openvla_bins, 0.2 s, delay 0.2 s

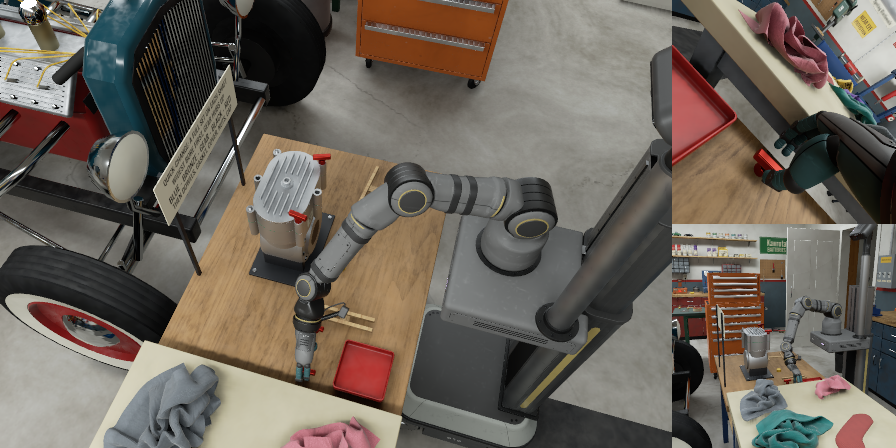R -69 340 1305, -4 65 76, -23 73 -64, 28, tips 13 19 105, 20 60 105, 5 60 105. Base. Camera 2028, 1 -56 -83

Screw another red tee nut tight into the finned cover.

128 128 128 128 128 128 51 128 129 128 128 127 128 128 127 128 128 128 128
